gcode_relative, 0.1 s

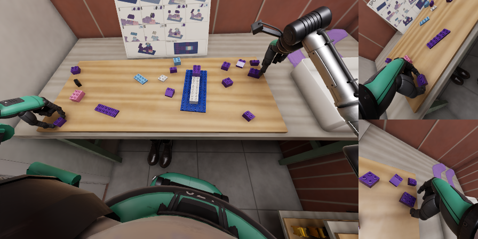R 645 -185 60, 1 0 -100, 98 -22 1, 32, tips 15 14 124, 15 79 125, 6 43 74, -10 40 66, -21 39 60. L 239 528 35, 0 0 -100, -98 20 0, 18, tips 15 -23 125, 15 -68 126, 6 -43 74, -10 -40 66, -21 -39 60. Base. Camera 141 20 421, 46 16 -87, 25 -97 -4

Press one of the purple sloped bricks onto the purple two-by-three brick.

T1 G91 G1 X0.0 Y0.0 Z0.0 A0.0 B0.0 C0.0 S31.8
T2 G91 G1 X0.0 Y0.0 Z0.0 A0.0 B0.0 C0.0 S1.8
T2 M100 (thumb) 0.0 2.9 -0.9
T2 M100 (index) 0.0 -2.7 -0.9
